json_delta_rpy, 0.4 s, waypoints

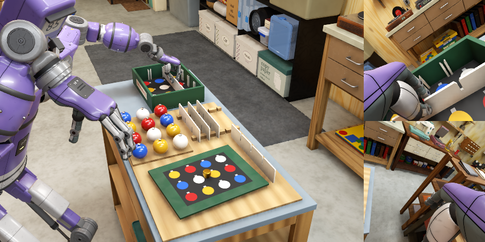R 489 -271 408, 0 0 -100, 100 0 0, 96, tips 15 -12 123, 21 106 124, 4 106 125, -13 107 122. L 312 702 55, 6 2 -100, -76 -64 -7, 0, tips 15 -39 124, 24 -53 126, 6 -54 125, -10 -43 56. Base. Camera 815 -796 825, -25 81 -53, 96 29 -2

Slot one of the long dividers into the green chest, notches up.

{"right": {"position": {"x": -0.1, "y": -0.1, "z": 0.0}}, "left": {"position": {"x": 0.1, "y": 0.0, "z": -1.5}, "grip": 0.02, "thumb": {"thumb_x": -0.2, "thumb_y": 1.4, "thumb_z": 0.1}, "index": {"index_x": 0.1, "index_y": -1.9, "index_z": 0.3}, "middle": {"middle_x": 0.3, "middle_y": -1.9, "middle_z": 0.2}, "ring": {"ring_x": 0.0, "ring_y": -0.1, "ring_z": 0.0}}}
